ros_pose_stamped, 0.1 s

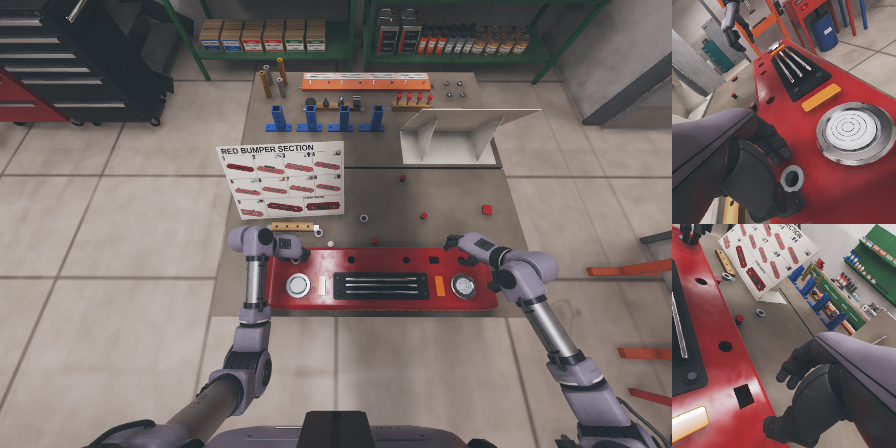R 392 -390 142, 2 1 -100, 81 58 2, 42, tips 15 18 125, 23 75 126, 5 75 125, -11 40 66, -27 37 60. L 395 144 71, -3 -1 -100, -8 100 -1, 40, tips 15 -19 125, 23 -74 126, 5 -74 126, -11 -40 65, -27 -38 59. Base. Head 0 69. Camera 216 0 875, 36 0 -93, 0 -100 0
right_pose: {position: {x: 0.3924, y: -0.3895, z: 0.1423}, orientation: {x: 0.458, y: 0.889, z: 0.009, w: 0.009}}
right_gripper: {position: 0.0415}
right_thumb: {thumb_x: 0.0151, thumb_y: 0.0184, thumb_z: 0.1245}
right_index: {index_x: 0.0230, index_y: 0.0749, index_z: 0.1257}
right_middle: {middle_x: 0.0050, middle_y: 0.0751, middle_z: 0.1252}
right_ring: {ring_x: -0.0113, ring_y: 0.0402, ring_z: 0.0661}
right_little: {little_x: -0.0270, little_y: 0.0375, little_z: 0.0598}
left_pose: {position: {x: 0.3950, y: 0.1439, z: 0.0709}, orientation: {x: 0.038, y: -0.999, z: 0.005, w: 0.014}}
left_gripper: {position: 0.0401}
left_thumb: {thumb_x: 0.0151, thumb_y: -0.0192, thumb_z: 0.1247}
left_index: {index_x: 0.0229, index_y: -0.0742, index_z: 0.1257}
left_middle: {middle_x: 0.0050, middle_y: -0.0744, middle_z: 0.1257}
left_ring: {ring_x: -0.0113, ring_y: -0.0400, ring_z: 0.0653}
left_little: {little_x: -0.0270, little_y: -0.0375, little_z: 0.0591}
base: {forward: 0.0000, left: 0.0000, turn_left: 0.000}
head: {pan: -0.001, tilt: 1.201}

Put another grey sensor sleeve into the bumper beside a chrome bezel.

right_pose: {position: {x: 0.4137, y: -0.3563, z: 0.1377}, orientation: {x: 0.427, y: 0.904, z: 0.009, w: 0.008}}
right_gripper: {position: 0.0445}
right_thumb: {thumb_x: 0.0152, thumb_y: 0.0174, thumb_z: 0.1245}
right_index: {index_x: 0.0229, index_y: 0.0760, index_z: 0.1257}
right_middle: {middle_x: 0.0050, middle_y: 0.0760, middle_z: 0.1251}
right_ring: {ring_x: -0.0113, ring_y: 0.0408, ring_z: 0.0661}
right_little: {little_x: -0.0270, little_y: 0.0372, little_z: 0.0601}
left_pose: {position: {x: 0.3949, y: 0.1567, z: 0.0982}, orientation: {x: 0.056, y: -0.998, z: 0.005, w: 0.014}}
left_thumb: {thumb_x: 0.0151, thumb_y: -0.0188, thumb_z: 0.1248}
left_index: {index_x: 0.0227, index_y: -0.0741, index_z: 0.1257}
left_middle: {middle_x: 0.0050, middle_y: -0.0745, middle_z: 0.1257}
left_ring: {ring_x: -0.0114, ring_y: -0.0400, ring_z: 0.0657}
left_little: {little_x: -0.0270, little_y: -0.0375, little_z: 0.0594}
base: {forward: 0.0001, left: 0.0000, turn_left: 0.000}
